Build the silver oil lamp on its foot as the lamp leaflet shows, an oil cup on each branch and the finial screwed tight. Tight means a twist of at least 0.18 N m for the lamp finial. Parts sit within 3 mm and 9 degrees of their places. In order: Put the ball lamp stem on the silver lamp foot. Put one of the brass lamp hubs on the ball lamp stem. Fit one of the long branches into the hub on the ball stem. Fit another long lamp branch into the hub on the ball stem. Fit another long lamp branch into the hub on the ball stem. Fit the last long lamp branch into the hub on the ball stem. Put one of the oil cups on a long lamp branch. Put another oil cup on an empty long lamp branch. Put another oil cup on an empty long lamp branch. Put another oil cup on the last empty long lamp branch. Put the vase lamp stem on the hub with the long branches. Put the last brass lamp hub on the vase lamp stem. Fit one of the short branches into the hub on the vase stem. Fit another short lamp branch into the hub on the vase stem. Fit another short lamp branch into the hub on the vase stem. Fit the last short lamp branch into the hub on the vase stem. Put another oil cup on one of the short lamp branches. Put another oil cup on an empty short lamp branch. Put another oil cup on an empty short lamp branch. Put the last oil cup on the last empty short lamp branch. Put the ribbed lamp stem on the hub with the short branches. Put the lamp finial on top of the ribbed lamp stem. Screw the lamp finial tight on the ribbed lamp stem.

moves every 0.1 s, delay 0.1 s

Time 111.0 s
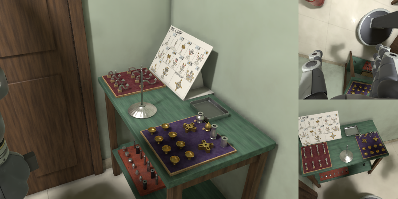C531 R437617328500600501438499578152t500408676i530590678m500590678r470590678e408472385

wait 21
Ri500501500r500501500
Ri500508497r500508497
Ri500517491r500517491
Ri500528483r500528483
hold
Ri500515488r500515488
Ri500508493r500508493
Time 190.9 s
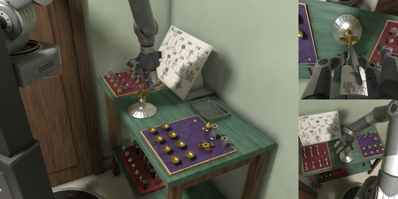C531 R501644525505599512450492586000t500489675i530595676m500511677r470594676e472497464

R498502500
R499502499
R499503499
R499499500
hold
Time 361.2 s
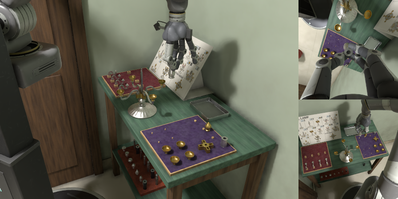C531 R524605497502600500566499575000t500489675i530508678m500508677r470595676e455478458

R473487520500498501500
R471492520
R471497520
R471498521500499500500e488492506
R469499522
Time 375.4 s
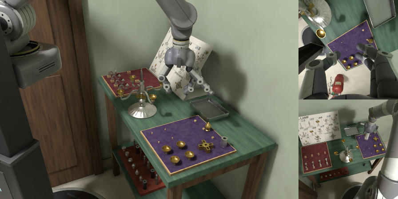C531 R529627480500600500599500483044t500465676i530532678m500532678r470625657e463485463

R521520473500511500500
R521519474500510499500
R521518474499510499500e514520488
R522518473499510499500e514522487
R523519471500510499500
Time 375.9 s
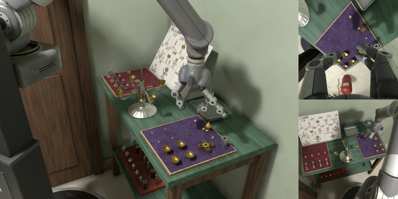C531 R541638465499600500593500464044t500465676i530532678m500532678r470625657e472497457

R522519472500510499500
R521519474500510499500
R517521480500508499500
R512522486500506499500
R508518491500504499500
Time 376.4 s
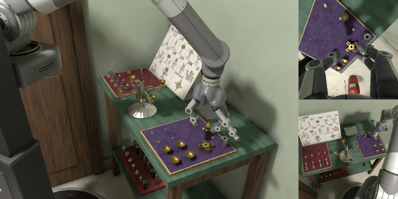C531 R552649451499600500585501448044t500465676i530532678m500532678r470625657e479512451

R505512495499502499500
R502505497
R501501500
R500500500500500500500
hold
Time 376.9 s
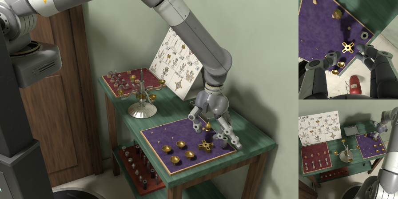C531 R554654449500600499584500445044t500465676i530532678m500532678r470625657e482518451

hold
Ri500501501
Rt500491503i500514503m500508502
Rt500473506i500543503m500527505
Rt500455503i500564494m500545502
Rt500452497i500571479m500545498
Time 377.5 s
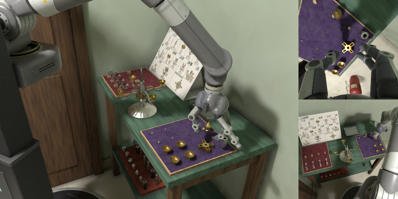C531 R554654449500600499584500445078t500450681i530561683m500551683r470625657e482518451

Rt500467495i500550476m500531495
Rm500515496
Rt500491497i500510492
Rt500495498
Rt500502499m500496500
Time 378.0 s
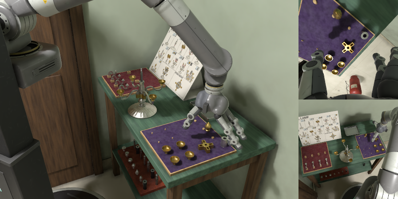C531 R554654449500600499584500445152t500410677i530623658m500589678r470625657e482518451

R500501500t500511500m500488500
R501502500m500489500
R501504501t500510499m500490499
R500505502t500508499m500490499
R500506501t500507499m500489500
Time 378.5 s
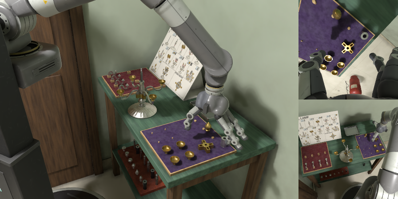C531 R555655449500600499584500445134t500419677i530625657m500576678r470625657e482519451

R500506501t500506499m500488500
R500506501t500507500m500487500
R500505501500500499500t500508500m500488500
R500505501t500509500m500488500
R500505502t500509500m500488500
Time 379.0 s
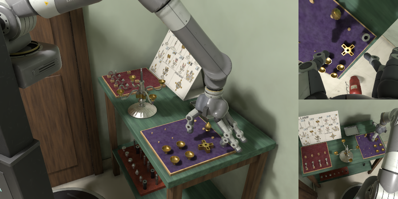C531 R555658450500600499584499445105t500430676i530625657m500558678r470625657e483521451

R500505502t500509500m500488500
R500504501t500509500m500488500
R501503500t500510500m500488500
Rt500510500m500489500
R500501500t500510500m500495500
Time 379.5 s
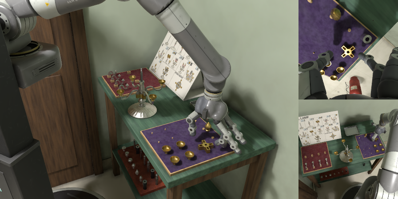C531 R555660451501600499584499445074t500442676i530625657m500540678r470625657e484523451

Rt500511500m500496500
Rt500512500
Rt500512500
Rt500501500m500498500
Rt500503499i500499501m500493498r500498502
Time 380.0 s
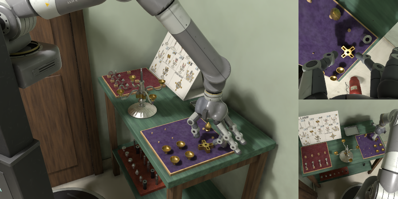C531 R555661451501600499584499445051t500458676i530625657m500532678r470625657e484523451

Rt500505500i500500499m500501500r500500499
R500501500t500506499i500499500m500495499r500499501
R499503499t500511498i500497503m500488497r500496503
R499505499t500502500i500503497m500501500r500502498
R499505499t500500501m500507502r500503497
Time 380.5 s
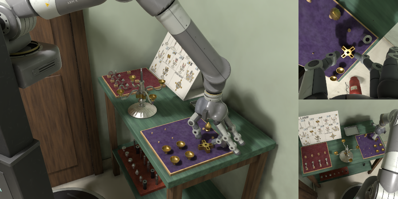C531 R555661450501600499584499445037t500465675i530620662m500525676r470622660e484523451

R499505499t500498501i500504496
R499505499m500505501
R499505499
R500505499
R500505500
